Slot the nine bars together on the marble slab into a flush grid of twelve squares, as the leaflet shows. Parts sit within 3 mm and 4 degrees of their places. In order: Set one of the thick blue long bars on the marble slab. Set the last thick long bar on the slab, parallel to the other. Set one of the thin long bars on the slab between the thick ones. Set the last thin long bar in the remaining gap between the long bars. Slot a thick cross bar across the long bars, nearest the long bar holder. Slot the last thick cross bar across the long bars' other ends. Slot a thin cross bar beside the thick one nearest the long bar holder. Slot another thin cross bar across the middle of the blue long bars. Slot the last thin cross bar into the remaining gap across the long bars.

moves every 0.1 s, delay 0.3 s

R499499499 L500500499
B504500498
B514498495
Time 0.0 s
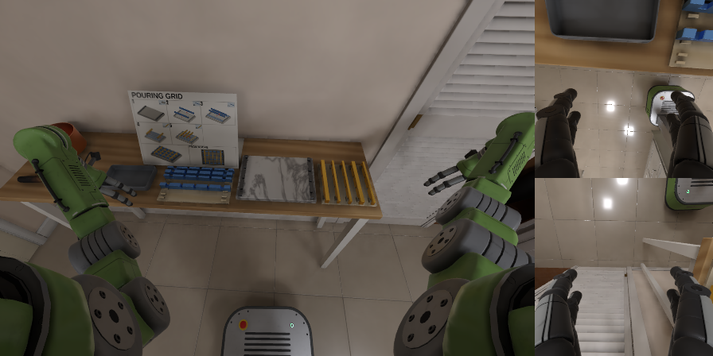C554 R665650353500600500400500500126t518426647i518574647m482574647r482426647e611597299 L373650340500600500600500500126t518574647i518426647m482426647r482574647e421612285

B526497491
B534496488
B534496487
B527496490
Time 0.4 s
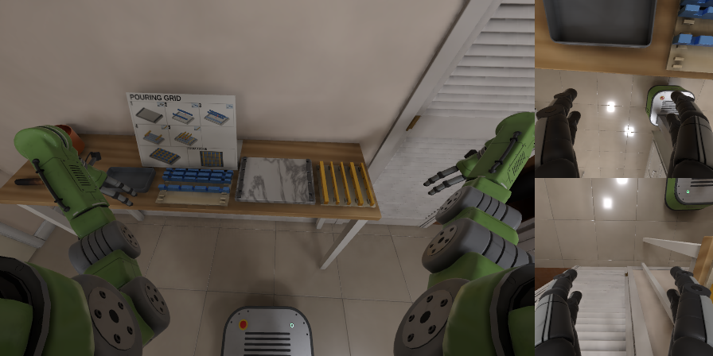C553 R665649354500600500400500500126t518426647i518574647m482574647r482426647e611597300 L374650342500600501600500500126t518574647i518426647m482426647r482574647e421612286

R500498496 B515498495
hold
L498495489
hold
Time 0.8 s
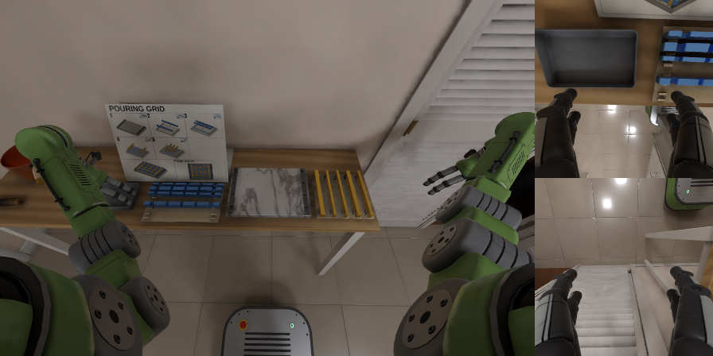C554 R664651352500600499400500500126t518426647i518574647m482574647r482426647e610596295 L373651339500600499600500500126t518574647i518426647m482426647r482574647e420611281

hold
hold
hold
hold
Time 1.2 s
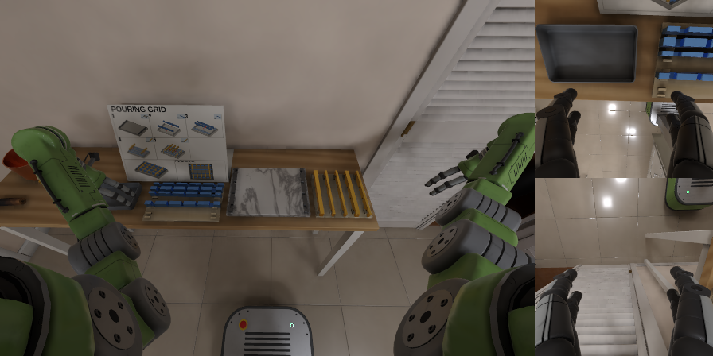C553 R665649354500600501400500500126t518426647i518574647m482574647r482426647e611597301 L373649341500600501600500500126t518574647i518426647m482426647r482574647e421612287

hold
hold
R496497496t500501500i500499500m500499500r500501500 L500499498500502500500t500499500i500501500m500501500r500499500
R491499499t500507500i500494500m500494500r500506500 L502500502500504500500t500493500i500507500m500507500r500493500
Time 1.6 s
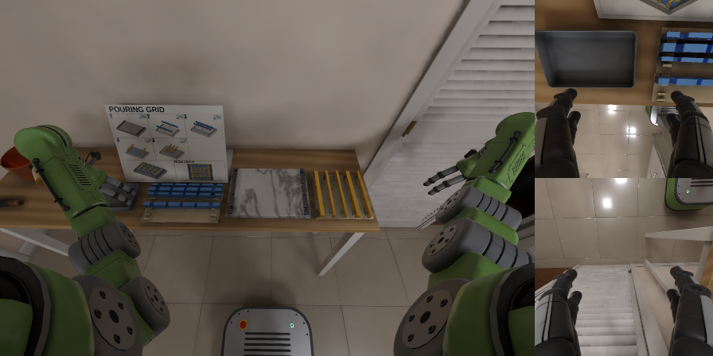C554 R665651353500600499400500500126t518426647i518574647m482574647r482426647e611596297 L373650340500600500600500500126t518574647i518426647m482426647r482574647e421611284

R482500502t500512500i500488500m500488500r500512500 L504500506500510500500t500488500i500512500m500512500r500488500
R474500502t500511500i500489500m500489500r500511500 L506500508500515500500t500489500i500511500m500511500r500489500
R468500501t500509499i500490499m500490499r500511499 L507500508500518500500t500491500i500511500m500511500r500489500
R466499499t500506500i500489500m500489500r500511500 L508500508500519500500t500494500i500511500m500511500r500489500
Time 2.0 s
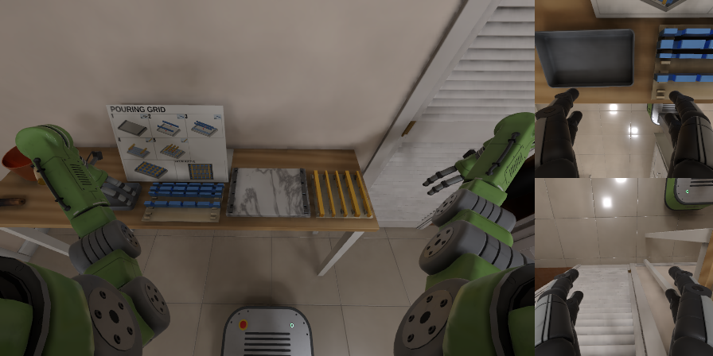C553 R662650353500600500400500500123t518431647i518569647m482569647r482430647e610598299 L374650342500600500600500495123t518569647i518431647m482431647r482569647e421611286

R466499498t500505500i500489500m500489500r500511500 L508499508500519500500t500495500i500511500m500511500r500489500
R466499499t500505500i500488500m500488500r500512500 L508499508500519500500t500495500i500511500m500511500r500489500
R466500501t500507500i500489500m500489500r500511500 L508500509501519500500t500493500i500511500m500511500r500489500
R466500501t500508500i500489500m500489500r500511500 L508500509501519500500t500492500i500511500m500511500r500489500
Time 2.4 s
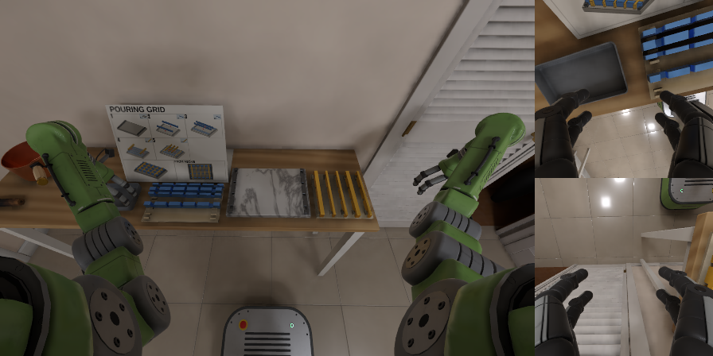C554 R651650353501600500400501500099t518442647i518557647m482557647r482444647e602609297 L377650345500600500596500472099t518558647i518443647m482443647r482557647e423610287

R466499500t500508500i500488500m500488500r500512500 L508499509500519500500t500492500i500512500m500512500r500488500
R466499500t500509500i500488500m500488500r500512500 L509499509500519500500t500492500i500512500m500512500r500488500
R466499500t500509500i500488500m500488500r500512500 L508499508500519500500t500491500i500512500m500512500r500488500
R466499500t500509500i500488500m500488500r500512500 L508499508500520500500t500491500i500512500m500512500r500488500
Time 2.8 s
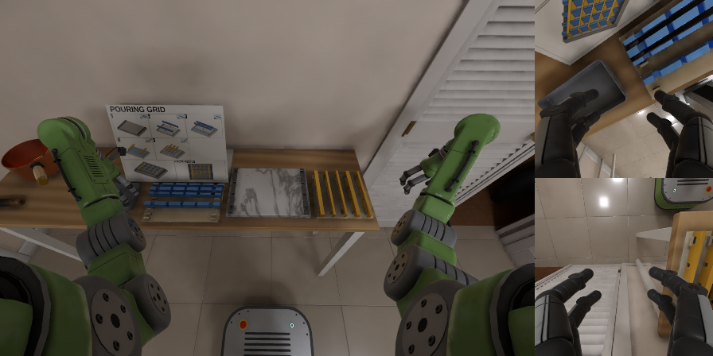C554 R635650354501600500400501500075t518451647i518542647m482542647r482458647e594616296 L381650350500600500582500442075t518549647i518458647m482458647r482542647e424609289

R467499500t500511500i500488500m500488500r500512500 L509499509500520500500t500489500i500512500m500512500r500488500
R468500500t500512500i500493500m500493500r500506500 L509500509500519500500t500488500i500506500m500506500r500494500
R467500500t500512500i500494500m500494500r500506500 L509500509501519499500t500488500i500505500m500505500r500495500
R467501500t500512500i500496500m500496500 L509501509501519499500t500494499i500502499m500502499r500498499
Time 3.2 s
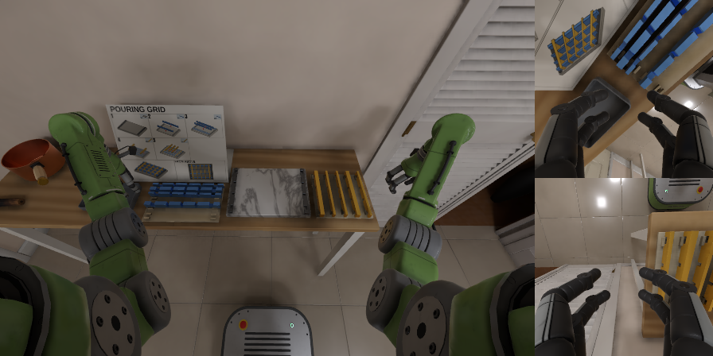C554 R620650355501600500400501500049t518462647i518528647m482528647r482473647e585616292 L385650354500600500561500421050t518538647i518472647m482472647r482528647e426608291

R467505501t500503499i500492498m500492498r500508498 L508504509501519497500t500493498i500513496m500513496r500487496
R467509501t500511496i500480493m500480493r500520493 L508509508501519494500t500497500i500501500m500501500r500499500e496492508
R467512500t500503500i500501500m500501500r500501500 L507513509501519492500t500497499i500504499m500504499r500496499
R468514500t500507499i500495498m500495498r500505498 L507514508502519490500t500490497i500511496m500511496r500489496
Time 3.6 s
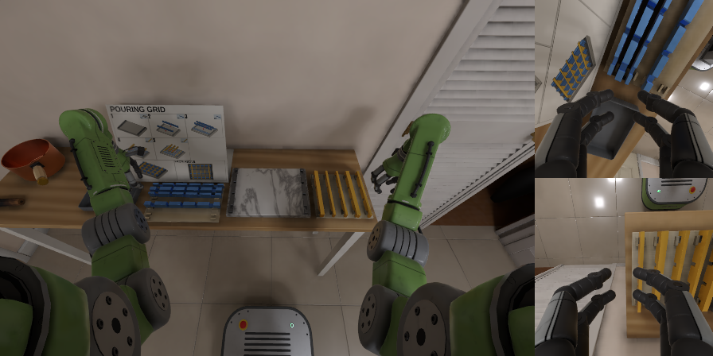C554 R606651355500600500400500500027t518477647i518520647m482520647r482480647e577616289 L388651359501600500536500407031t518526647i518479646m482479646r482521646e427606294

R473515500t500498502i500510503m500510503r500490503 L506514507503516490500t500500501i500498501m500498501r500503501
R481512500r500493502 L504512505503511491500t500500502i500494502m500494502r500506502
R490509499501500500500t500498501 L503509502502506494500
R497505499i500503501m500503501 L502504499501502497500
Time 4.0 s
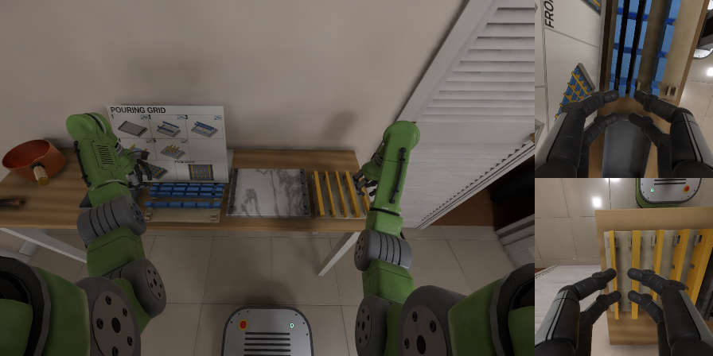C554 R592657355500600500400500500013t518483645i518512644m482512644r482488644e570620286 L392657363514599500508499400014t518518644i518488644m482488644r482512644e424604297

hold
hold
hold
hold
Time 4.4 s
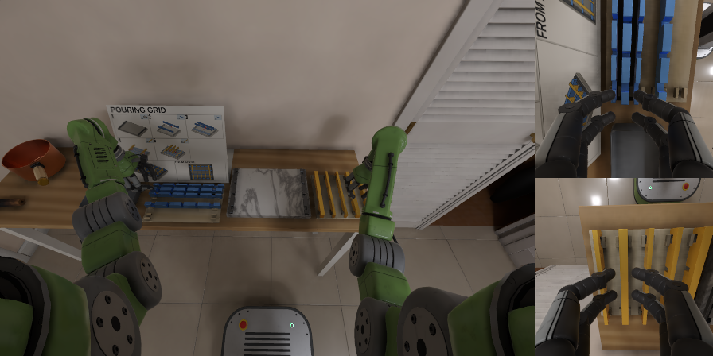C554 R588661356501600501400501500021t518481646i518519646m482519646r482481646e568624285 L393661364522598500500500400025t518521647i518480646m482480646r482520646e422603299

R500499499
hold
Re499480497
L501498498
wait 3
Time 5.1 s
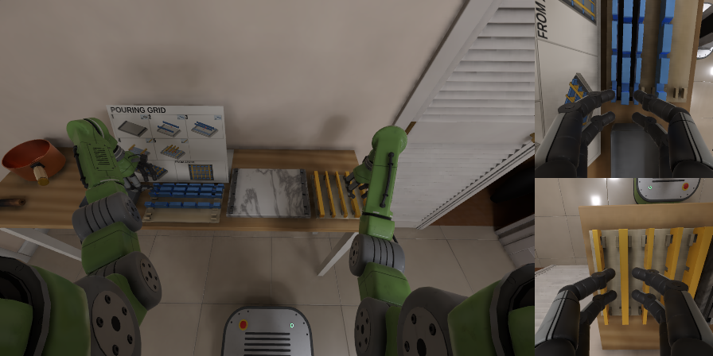C554 R588660356501600501400501500022t518481646i518519646m482519646r482481647e568624285 L393661364522598500500500400025t518521647i518480647m482480647r482520647e422603299

L501502499
L500505498500501500500
L500510498
L500513498
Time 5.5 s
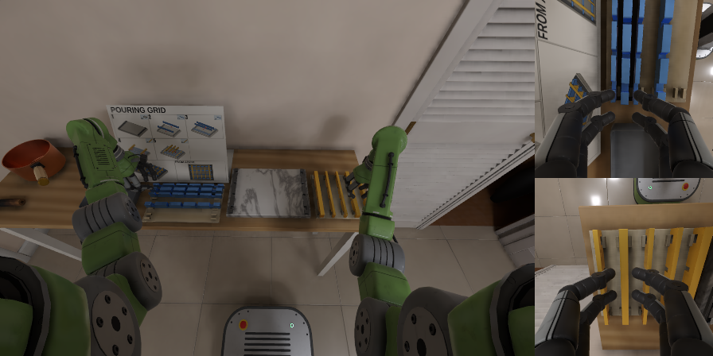C554 R588660356500600501400500500022t518481646i518519646m482519646r482481647e568624285 L393661364522598500500500400025t518521647i518480647m482480647r482520647e422604298

L501511498
L502506499500500500500
L506502499
L511501498t500501500
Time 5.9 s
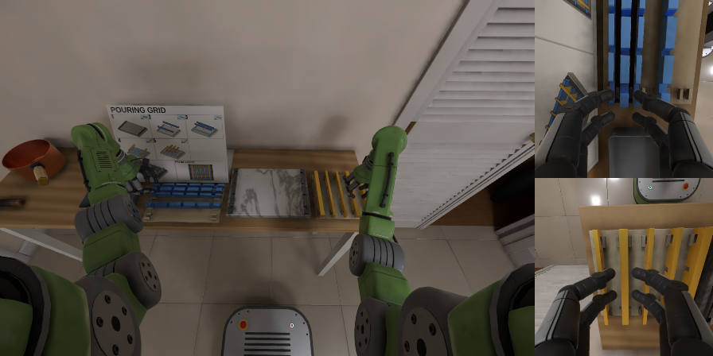C554 R588660356500600501400500500022t518481646i518519646m482519646r482481647e568624285 L393666363522598500499500400025t518521647i518480647m482480647r482520647e422605298

L515501498
L517500499
L513499499r500501500
L507498499m500499500
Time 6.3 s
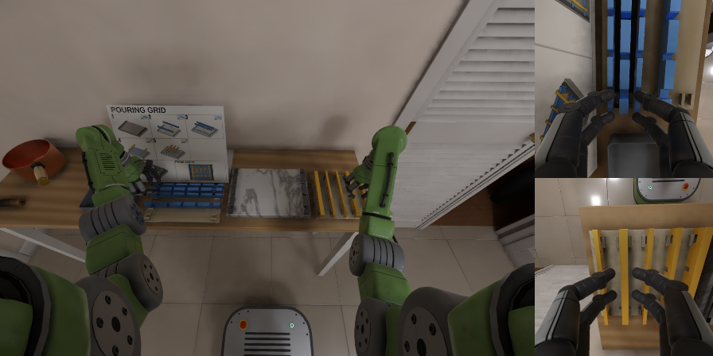C554 R588660356501600501400501500022t518481646i518519646m482519646r482481647e568624285 L396667363522598500499500400025t518521647i518480646m482480647r482520647e423607298

L503494499
L501489498
L503491494
L506495490
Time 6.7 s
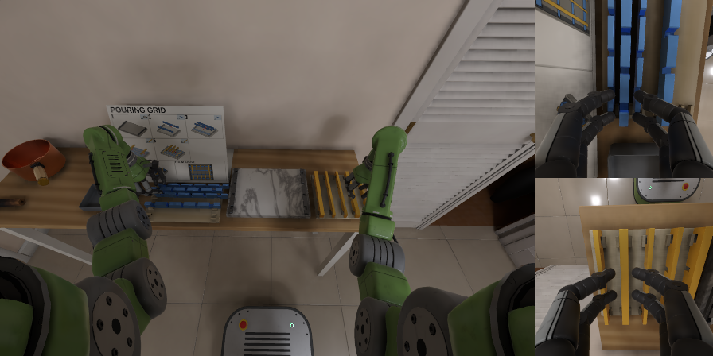C554 R588661356500600501400500500022t518481646i518519646m482519646r482481647e568624285 L400667363522598500499500400026t518521647i518480647m482479647r482521647e426609297

L508499486
L508499486
L506501491
L502503496
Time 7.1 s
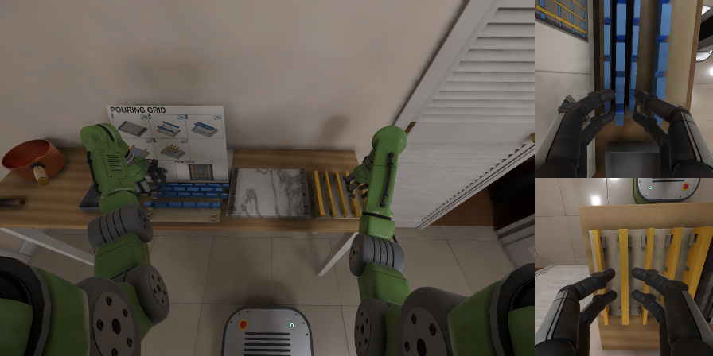C554 R588660356501600501400500500022t518481646i518519646m482519646r482481647e568624285 L402664361522598500499500400026t518521647i518480647m482479647r482521647e427609295

L501506499
L500506500
L499504499
L498501498
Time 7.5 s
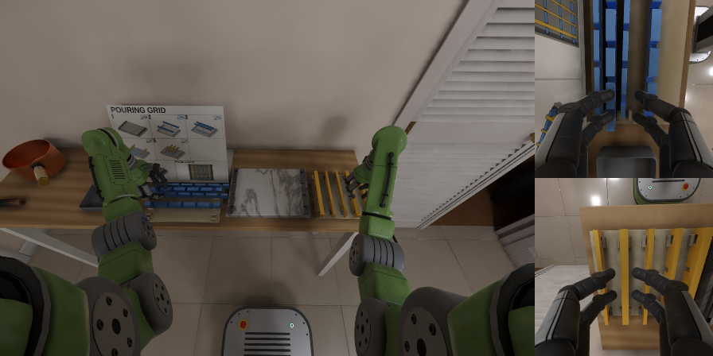C554 R588661356500600501400500500022t518481646i518519646m482519646r482481647e568624285 L403665358522598500499500400026t518521647i518480647m482479647r482521647e429612292

L492500498
L486500499i500499500
L481500499
L479500499
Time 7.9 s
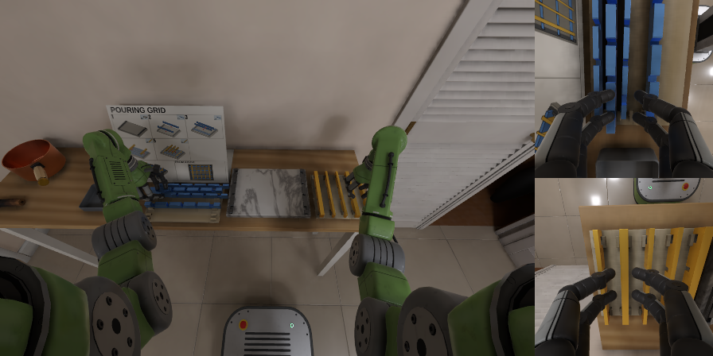C554 R588661356500600501400500500022t518481646i518519646m482519646r482481647e568624285 L402667358522598500499500400026t518521647i518480646m482479647r482521647e428612292

L483500499m500501500
L488499499i500499501
L494497499
L499494499
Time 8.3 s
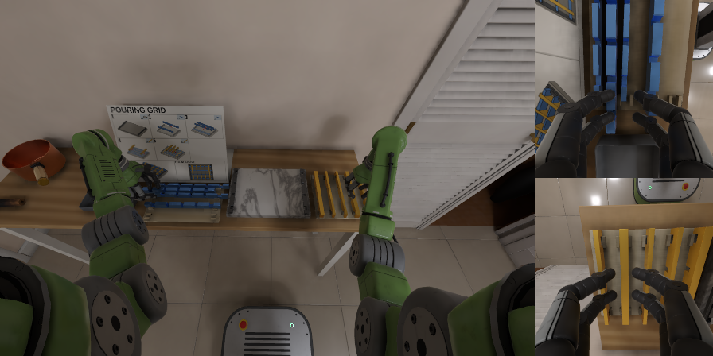C554 R588661356500600501400500500022t518481646i518519646m482519646r482481647e568624285 L396667358522597500499500400026t518521647i518480646m482479646r482521647e424610294

L500492501500500502500
L499492503500500505500
L497495508500500511500m500499500
L496499511500500515500
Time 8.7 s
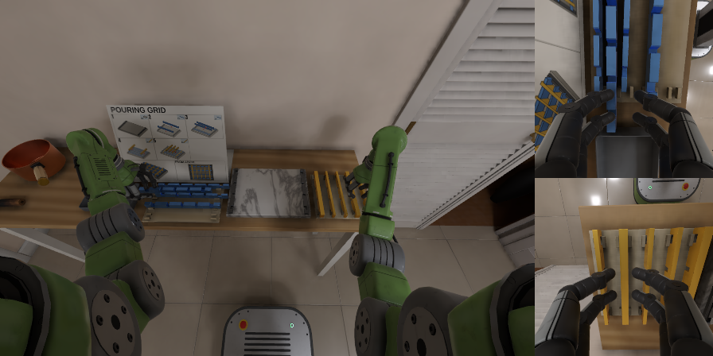C554 R588660356500600501400500500022t518481646i518519646m482519646r482481647e568624285 L392665358522598500499500400027t518521647i518478647m482480646r482521647e422608294

L497500510501500513500
L499500505501500508500
L500499502500500504500
hold
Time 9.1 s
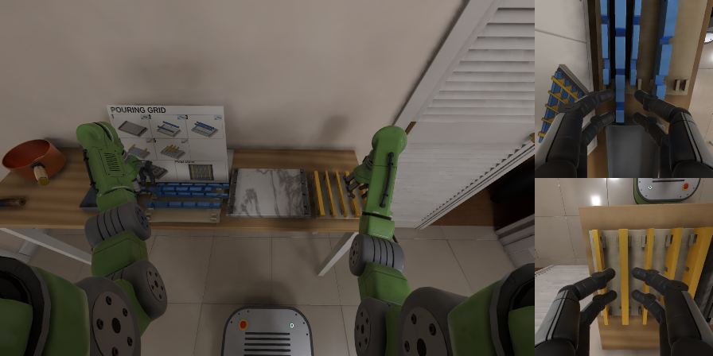C554 R588660356501600501400501500022t518481646i518519646m482519646r482481647e568624285 L390664362506600500499500400027t518521647i518478647m482479647r482521647e425609296

hold
hold
L500501498
L500504497501499500500
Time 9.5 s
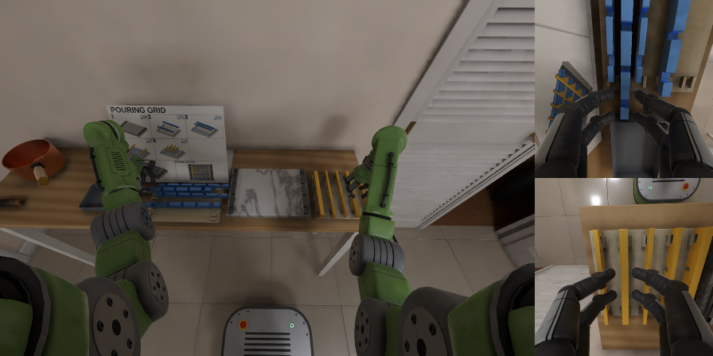C554 R588660356500600501400500500022t518481646i518519646m482519646r482481647e568624285 L390664363500600500499500400027t518521647i518478647m482479647r482521647e427610297

L500509497
L500512498t500496500i500504500m500503500r500497500
L500510499t500494500i500506500m500505500r500495500
L500505499t500494500i500506500
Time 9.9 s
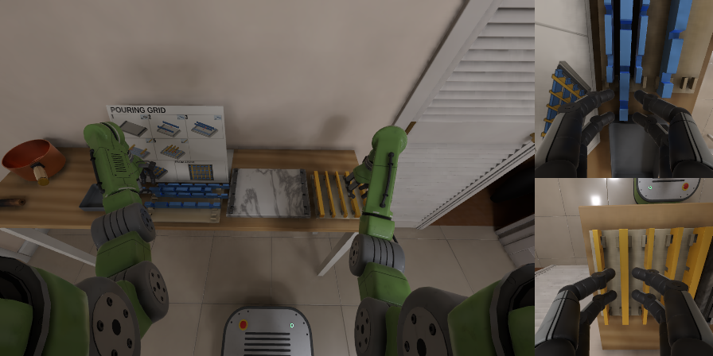C554 R588661356500600501400500500022t518481646i518519646m482519646r482481647e568624285 L389666363500600500500500400027t518521647i518478647m482479647r482521647e427610296

Lt500494500i500506500m500505500r500495500
L500500498t500494500i500501500m500505500r500495500
Lt500494500m500505500r500495500
Lt500500499m500502500r500495500
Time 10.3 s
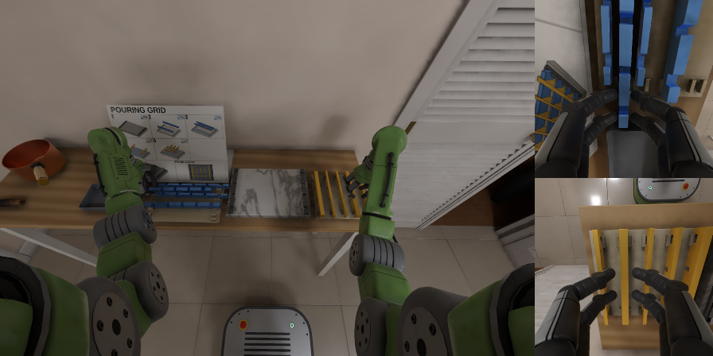C554 R588661356500600501400500500022t518481646i518519646m482519646r482481647e568624285 L389670363500600500500500400016t518515647i518483647m482483647r482517647e427612296

Lt500501499i500502499m500500499r500495500
Lt500496499i500505498m500503499r500498499
L501499499t500485495i500520492m500518492r500484492
L501495499t500476488i500534482m500533483r500470482
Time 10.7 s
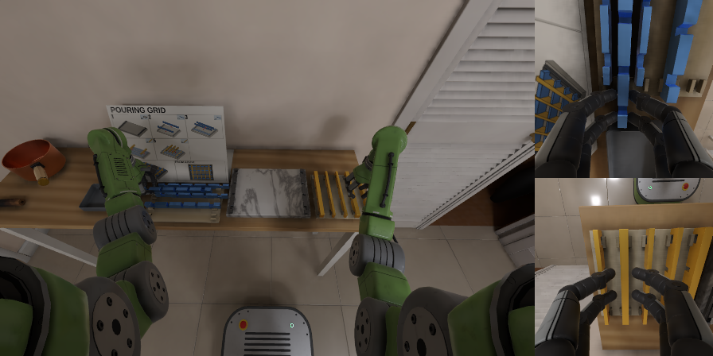C554 R588660356500600501400500500022t518481646i518519646m482519646r482481647e568624285 L389670363500600501500501400014t518513647i518482648m482485647r482512647e427612296

L501490499t500469482i500543473m500541474r500462474
L501479499r500463475
L502472499m500539475
L509474497t500469481r500464476
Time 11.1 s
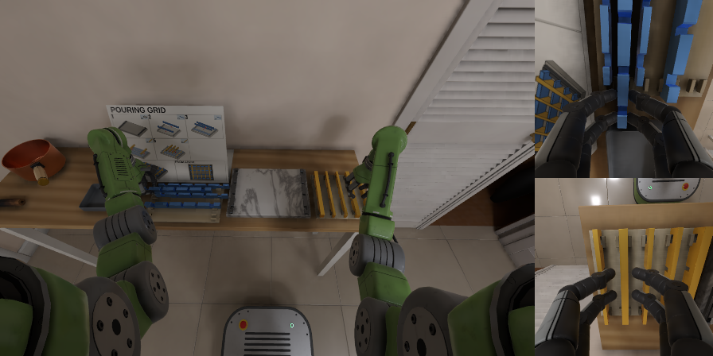C554 R588660356501600501400501500022t518481646i518519646m482519646r482481647e568624285 L389669363501600500500500400013t518512647i518483648m482486646r482510646e428612295

L520479495i500543472
L535487492e518502491
L547495489t500473483i500539475
L552501487
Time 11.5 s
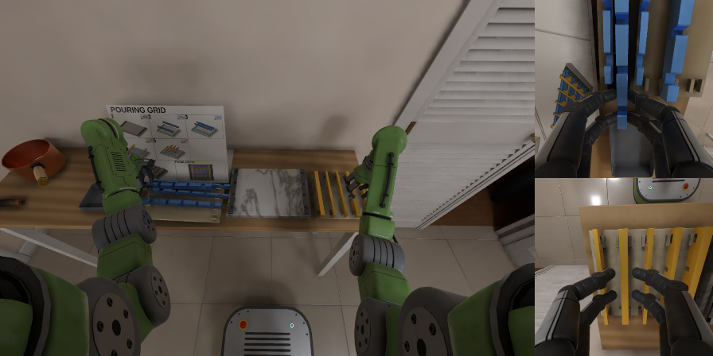C554 R588660355501600500400501500022t518481646i518519646m482519646r482481647e568624285 L392660362499600501500501400007t518509646i518486647m482487646r482510645e429610295

L553501487
L553500488
L553499488
L553499487
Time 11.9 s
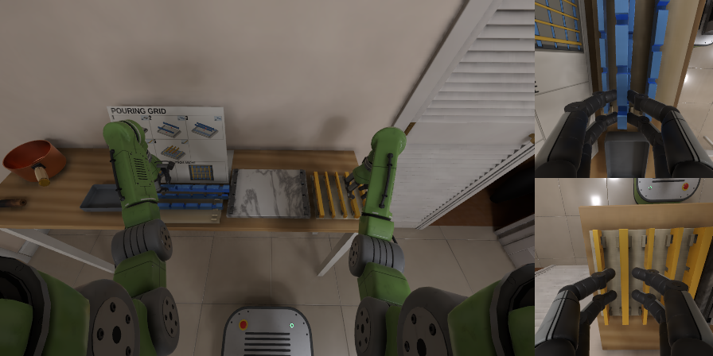C554 R588661356500600500400500500022t518481646i518519646m482519646r482481647e568624285 L408660359499600501500501400007t518509646i518486647m482487646r482510645e438615289

L554499487
L554500487
L553500488
L553499488
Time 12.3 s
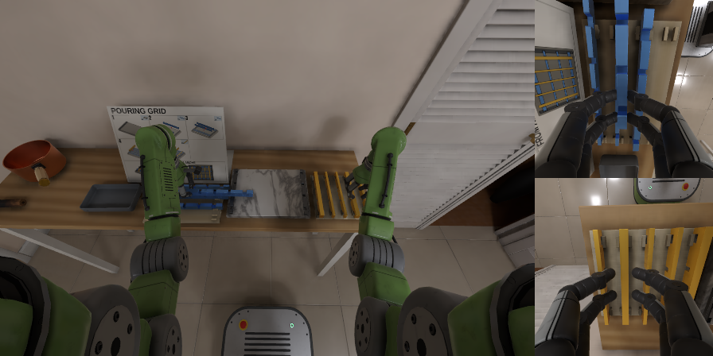C554 R588661356500600500400500500022t518481646i518519646m482519646r482481647e568624285 L431660354499600501500501400007t518509646i518486647m482487646r482510645e448619281

L553499487
L552499487
L550500488
L543501490
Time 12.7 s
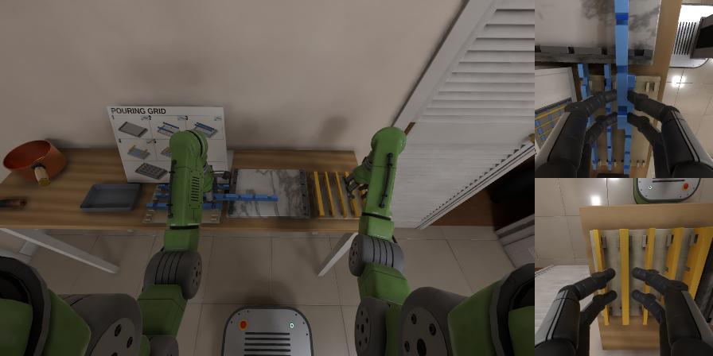C554 R588661356500600500400500500022t518481646i518519646m482519646r482481647e568624285 L457660349499600501500501400007t518509646i518486647m482487646r482510645e456622275

L533502492
L518502495
L506501497
hold
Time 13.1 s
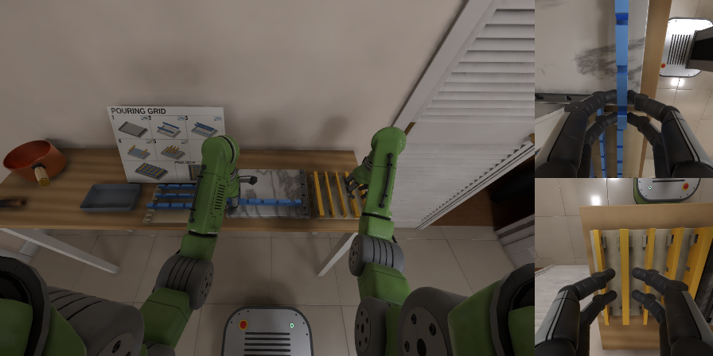C554 R588662356500600501400500500022t518481646i518519646m482519646r482481647e567624285 L477660345499600501500501400007t518509646i518486647m482487646r482510645e462624273

hold
hold
hold
hold
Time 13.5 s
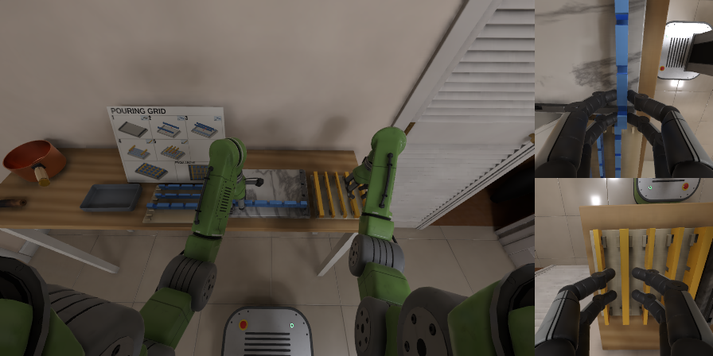C554 R588662356500600501400500500022t518481646i518519646m482519646r482481647e568624285 L480661344499600500500500400007t518509646i518486647m482487646r482510645e464625272

hold
hold
L499499499
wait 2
L499498498501502498500
L498499498501503497500
L498500498501502497500
L499501498e499499499
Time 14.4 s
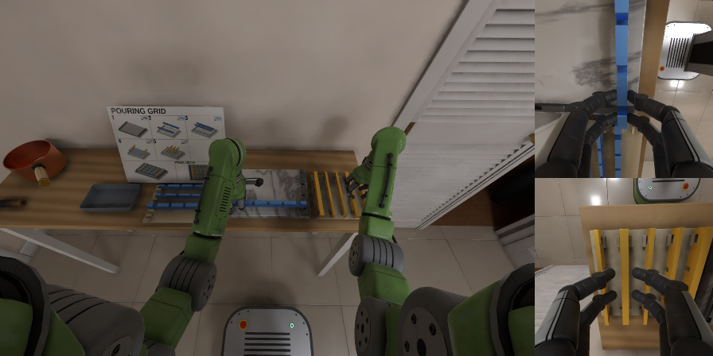C554 R588661356500600501400500500022t518481646i518519646m482519646r482481647e568624285 L480661344500600500500500400007t518509646i518486647m482487646r482510645e464625272

L499503498500501499500e499498499
L500505499e500500499
L500507499e500502499
L500506499e500502499
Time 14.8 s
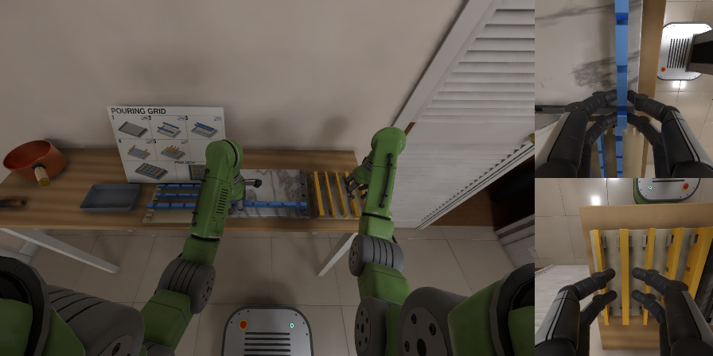C554 R588662356500600500400500500022t518481646i518519646m482519646r482481647e568624285 L479662343502600502497502400007t518509646i518486647m482487646r482510645e463626271

L501503499e500501500
L502501498e501500501
L501500499
L500502499501500498500m500540474
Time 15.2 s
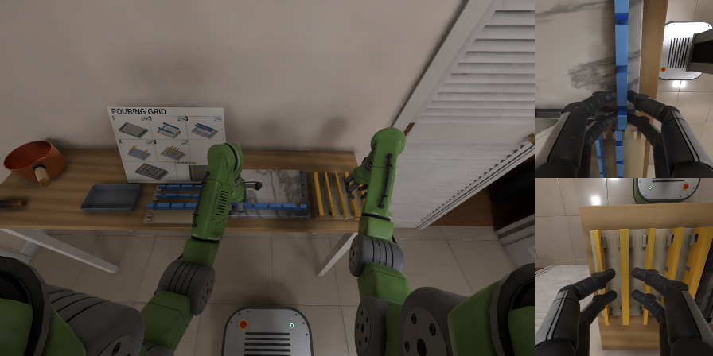C554 R588662356500600501400500500022t518481646i518519646m482519646r482481647e567625285 L479665343502600501497501400007t518509646i518486647m482487646r482510645e463626271

L499504499501500497500
L499506499500500497500
L499507499
L499504500500500498500
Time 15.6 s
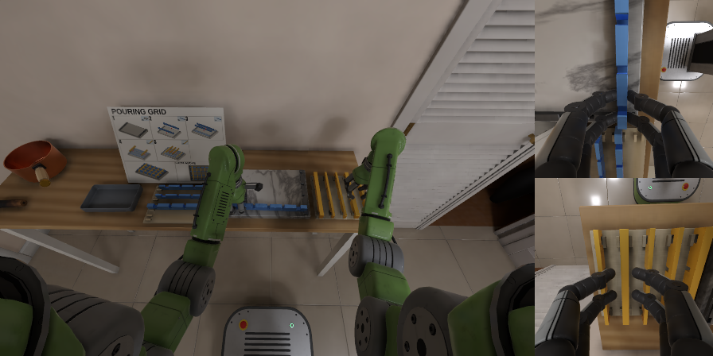C554 R588662356500600501400500500022t518481646i518519646m482519646r482481647e567625285 L480667344503600502497502400007t518509646i518486647m482487646r482510645e463627270

hold
hold
L499500499500500500500t500479488i500531483m500531483r500472484
Lt500493497i500512496m500512496r500490496
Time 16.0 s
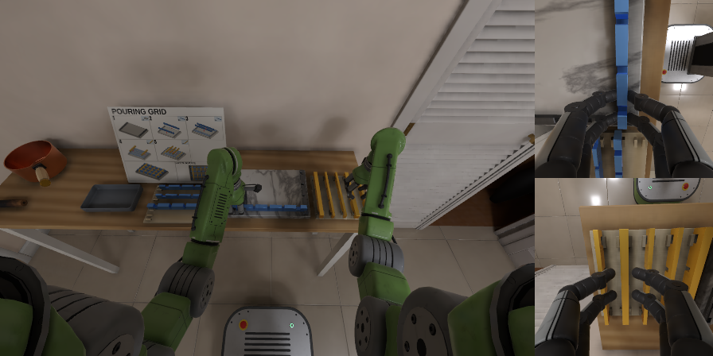C554 R588662356500600501400500500022t518481646i518519646m482519646r482481647e568625285 L480669344505600502497502400007t518509646i518486647m482487646r482510645e462628270

Lt500501500i500499500m500500501r500500501
L499499499t500501500m500499500r500501500
L499497499t500501500i500498500m500498500r500501500
L499493499t500501499i500498499m500498499r500501499
L498487499t500507499i500495499m500495499r500505499
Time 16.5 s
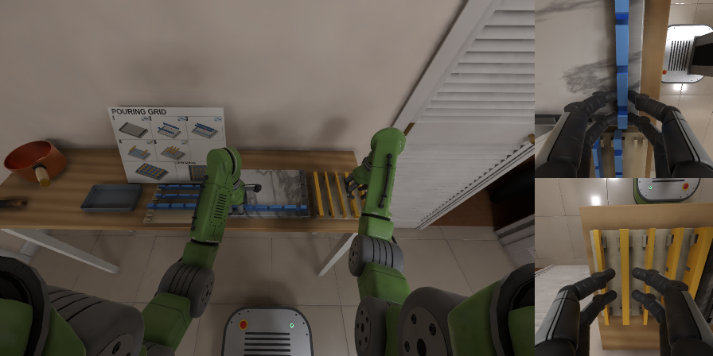C554 R588662356500600501400500500022t518481646i518519646m482519646r482481647e567625285 L480669344505600502497502400009t518510647i518485647m482486646r482511646e462628270

L494484499t500508500i500496500m500495500r500506500
L480489500t500506500i500499500
L466495501499499501500t500502500m500500501
L455499502499499502500
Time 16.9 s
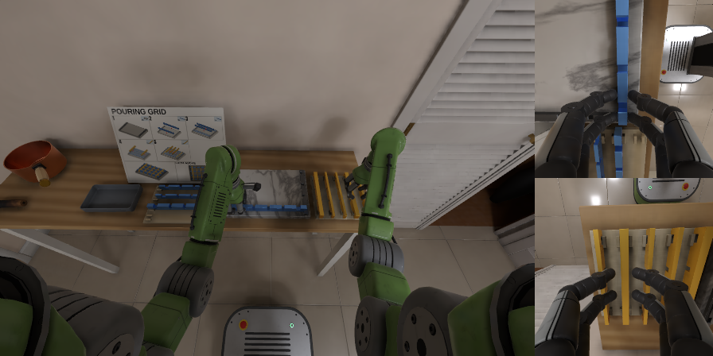C554 R588662356500600501400500500022t518481646i518519646m482519646r482481647e568625285 L480666343506600502497502400016t518514646i518482646m482483646r482514646e462627270

L448500503500499502500
L446500503500499502500
L447499503500499502500
L447499503500499502500
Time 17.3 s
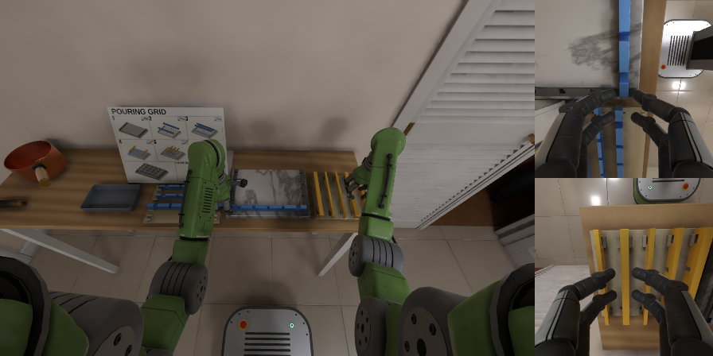C554 R588662356500600501400500500022t518481646i518519646m482519646r482481647e567625285 L467663344504600501497501400023t518519646i518480647m482480647r482519646e459625270

Re500501501 L448500503499499502500e486492509
L456503502499499502500e487494508
L466505501500499502500e490499506
L481505500e495502503
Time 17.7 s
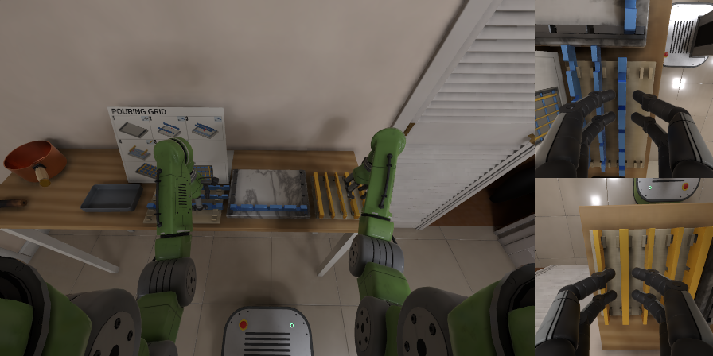C554 R588662356500600501400500500022t518481646i518519646m482519646r482481647e568625285 L443663346503600501499501400023t518519646i518481647m482481647r482519646e453623272

L493503500
hold
L501500499
hold
